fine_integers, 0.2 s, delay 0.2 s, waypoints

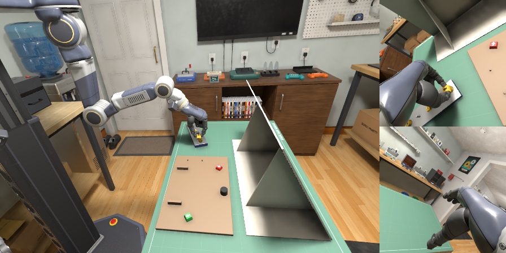R 485 -237 250, 64 -4 -77, 76 -6 64, 96, tips 15 -12 123, 21 106 124, 4 106 125, -13 107 122, -28 104 102. L 458 365 58, 0 0 -100, -88 -48 0, 3, tips 15 -34 124, 16 -59 126, 7 -45 63, -10 -43 56, -22 -42 51. Base. Camera 734 -234 471, -40 77 -49, 90 43 -7
48453,-23680,24974,18729,17436,6355,9600,1495,-1208,12305,2109,10569,12422,397,10636,12531,-1252,10673,12161,-2813,10438,10221,45801,36537,5796,-27035,15955,-26,350,1547,-3377,12433,1559,-5941,12552,656,-4512,6271,-1036,-4296,5573,-2207,-4190,5109,0,0,0

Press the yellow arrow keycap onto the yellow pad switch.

48462,-23682,24984,18804,17361,6250,9600,1492,-1200,12307,2112,10562,12425,393,10631,12533,-1256,10666,12164,-2815,10434,10224,41208,43435,5396,-28066,14189,75,0,1613,-4622,12076,1773,-4822,12240,648,-4524,6326,-1057,-4326,5545,-2138,-4096,5084,47,35,2
